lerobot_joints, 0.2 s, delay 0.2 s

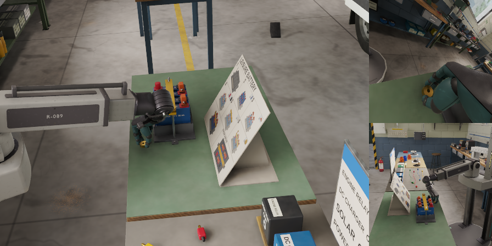R joints 6 78 66 34 -93 -114, 538 49 30, 0 0 -100, -26 97 0, 21, tips 15 28 122, 24 64 123, 6 65 122, -8 29 69, -17 30 60. Torso joints 701. Base. Camera 81 -1218 949, 38 76 -54, 88 -47 -5
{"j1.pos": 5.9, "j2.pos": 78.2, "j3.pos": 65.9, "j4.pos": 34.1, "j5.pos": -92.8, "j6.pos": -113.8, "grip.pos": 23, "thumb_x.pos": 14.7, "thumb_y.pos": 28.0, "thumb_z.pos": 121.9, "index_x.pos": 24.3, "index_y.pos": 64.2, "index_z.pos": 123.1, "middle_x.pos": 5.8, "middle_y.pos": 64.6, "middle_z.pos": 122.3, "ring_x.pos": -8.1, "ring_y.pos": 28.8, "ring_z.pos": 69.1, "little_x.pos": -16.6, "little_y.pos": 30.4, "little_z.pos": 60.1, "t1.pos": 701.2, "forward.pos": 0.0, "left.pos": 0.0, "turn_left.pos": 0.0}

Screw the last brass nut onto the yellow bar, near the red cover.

{"j1.pos": 0.2, "j2.pos": 83.9, "j3.pos": 50.4, "j4.pos": 37.1, "j5.pos": -88.8, "j6.pos": -100.1, "grip.pos": 7, "thumb_x.pos": 16.4, "thumb_y.pos": 40.7, "thumb_z.pos": 118.3, "index_x.pos": 22.4, "index_y.pos": 56.7, "index_z.pos": 121.6, "middle_x.pos": 5.8, "middle_y.pos": 60.6, "middle_z.pos": 121.3, "ring_x.pos": -8.0, "ring_y.pos": 28.4, "ring_z.pos": 64.0, "little_x.pos": -16.2, "little_y.pos": 30.4, "little_z.pos": 58.1, "t1.pos": 701.2, "forward.pos": 0.0, "left.pos": 0.0, "turn_left.pos": 0.0}
